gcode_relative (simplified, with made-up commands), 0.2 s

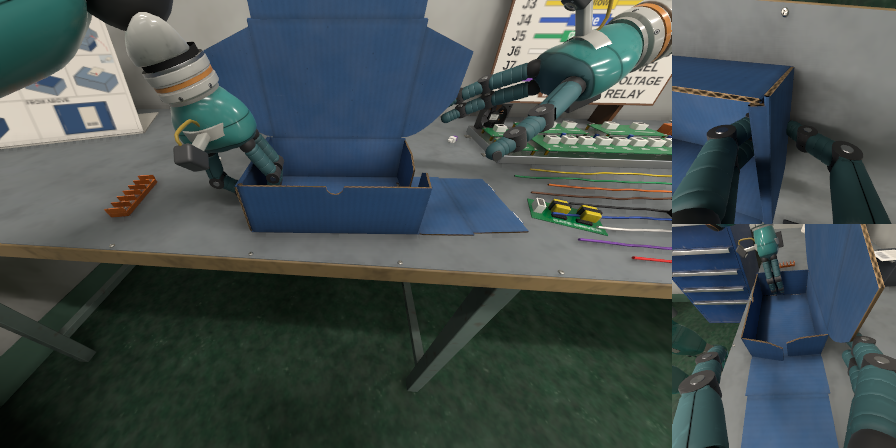R 492 -174 924, 0 85 -53, 100 -1 -1, 126, tips 0 -75 146, 12 74 146, -12 74 146. L 478 118 826, 16 -20 -96, 2 98 -20, 3, tips 0 9 142, 12 -11 145, -12 -12 144. Base. Head 0 42. Camera 191 0 1023, 74 0 -67, 0 -100 0

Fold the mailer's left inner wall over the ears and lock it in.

T1 G91 G1 X-0.4 Y3.9 Z1.6 A-1.0 B-1.2 C1.5 S126.1
T1 M100 (thumb) 0.0 2.4 0.0
T1 M100 (index) 0.0 0.1 0.5
T1 M100 (middle) 0.0 -2.6 -0.4
T2 G91 G1 X0.0 Y0.0 Z0.0 A0.0 B0.0 C0.0 S0.0
